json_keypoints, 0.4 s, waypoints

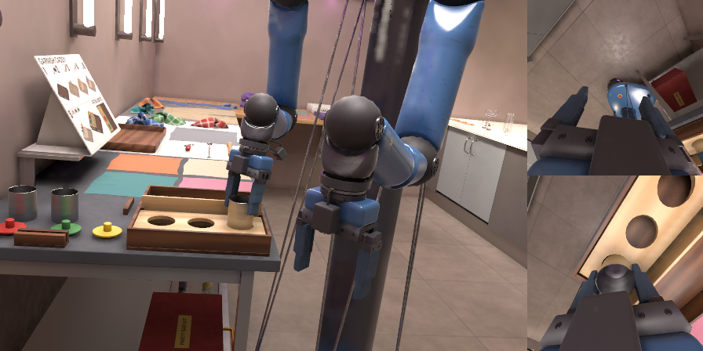R 306 -101 942, 17 1 -99, 6 -100 0, 59. L 496 269 984, 0 0 -100, 0 -100 0, 94. Base. Camera 1032 581 1286, -73 -63 -26, -67 74 10
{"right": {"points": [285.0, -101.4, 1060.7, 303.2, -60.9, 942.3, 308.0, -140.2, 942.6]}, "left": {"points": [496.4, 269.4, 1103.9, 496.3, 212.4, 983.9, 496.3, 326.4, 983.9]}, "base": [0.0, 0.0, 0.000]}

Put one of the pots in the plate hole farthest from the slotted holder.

{"right": {"points": [285.5, -101.3, 1050.3, 303.9, -63.8, 932.0, 308.3, -137.0, 932.2]}, "left": {"points": [496.4, 269.4, 1103.9, 496.4, 212.4, 983.9, 496.4, 326.4, 983.9]}, "base": [0.1, 0.0, 0.000]}
